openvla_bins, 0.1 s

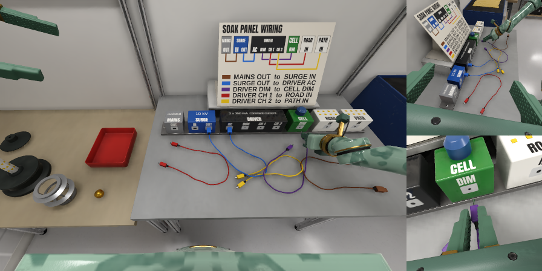R 409 1 640, 3 -21 98, 100 2 -3, 12. L -287 -154 289, 89 6 45, 16 89 -42, 110. Base. Head 0 52. Camera 565, 0 -62 -79

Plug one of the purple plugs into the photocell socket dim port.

128 128 128 128 128 128 1 128 128 128 128 128 128 255 128 128 128 128 128
